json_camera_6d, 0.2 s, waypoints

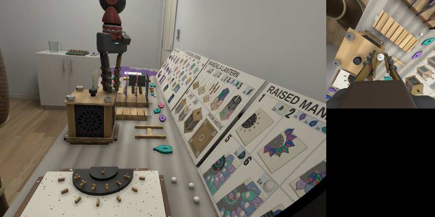R -184 -81 755, -9 94 34, 70 -18 69, 22. Base. Camera 359, 9 -94 -34
{"arm": {"position": [-0.184, -0.081, 0.755], "rotation": [-0.708, -0.302, 0.638, 0.699, -0.179, 0.692], "gripper": 0.022}, "base": [0.000, 0.000, 0.000]}

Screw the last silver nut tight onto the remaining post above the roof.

{"arm": {"position": [-0.184, -0.081, 0.755], "rotation": [-0.454, -0.342, 0.823, 0.887, -0.082, 0.455], "gripper": 0.014}, "base": [0.000, 0.000, 0.000]}
